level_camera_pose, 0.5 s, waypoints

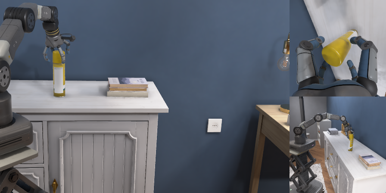R -384 380 1825, 7 89 46, -79 33 -51, 84, tips 0 -50 123, 48 0 123, 0 48 123, -49 0 123. Camera 1462, 1 29 96, 100 -5 0
R404595706507589546421533449084t500500500i500500500m500500500r500500500

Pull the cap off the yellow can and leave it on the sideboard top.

R404601708507588546421533449073t500507500i495500500m500495500r507500500
